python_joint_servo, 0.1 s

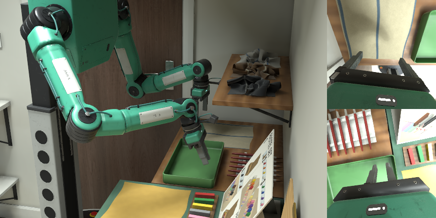R joints 44 26 -67 90 33 -74 49, 636 -98 893, 38 7 -92, 16 -99 0, 26. L joints 6 15 -3 111 17 -115 9, 472 303 909, 0 0 -100, 0 -100 0, 110. Torso joints 802. Base. Camera 1088 -1463 1629, -39 85 -35, 91 41 -1
right.servo_j([0.776, 0.455, -1.169, 1.572, 0.578, -1.284, 0.857])
right.gripper.move(0.026)
left.servo_j([0.102, 0.261, -0.060, 1.936, 0.294, -2.007, 0.163])
left.gripper.move(0.110)
torso.move(0.802)
base.move(0.000, 0.000, 0.000)

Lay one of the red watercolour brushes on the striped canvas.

right.servo_j([0.771, 0.443, -1.199, 1.565, 0.529, -1.237, 0.879])
left.servo_j([0.101, 0.261, -0.061, 1.934, 0.293, -2.004, 0.162])
torso.move(0.803)
